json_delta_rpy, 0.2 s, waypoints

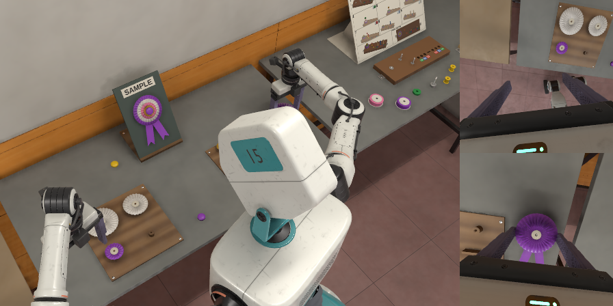R 423 -658 817, 0 0 -100, -29 -96 0, 103. L 439 271 1038, 0 0 -100, 0 -100 0, 128. Base. Camera -184 558 2251, 35 -51 -79, -79 -61 4

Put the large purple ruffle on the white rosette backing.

{"right": {"position": {"x": 0.0, "y": 0.0, "z": -10.0}, "rotation": {"roll": 0.5, "pitch": 0.8, "yaw": -0.1}, "grip": 0.75}, "left": {"position": {"x": 0.3, "y": -0.5, "z": -0.3}}, "base": {"forward": -0.4, "left": 0.0, "turn_left": 0.0}}
